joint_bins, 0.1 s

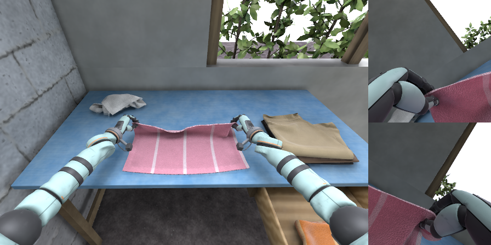R joints 50 33 -33 56 -7 -2 71, 746 -212 886, 65 34 -68, 72 1 69, 0, tips 15 35 103, 18 42 104, 3 39 106. L joints 49 31 -29 56 24 -3 37, 745 211 885, 65 -34 -68, -72 0 -69, 0, tips 14 -37 103, 19 -47 106, 5 -44 104. Torso joints 241. Base. Head 0 32. Camera 153 0 1377, 78 0 -63, 0 -100 0

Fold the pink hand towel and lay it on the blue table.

124 131 128 137 130 122 129 0 128 128 128 128 128 128 128 128 128 122 128 133 137 127 123 128 0 128 128 128 128 128 128 128 128 128 128 128 128 128 128 128
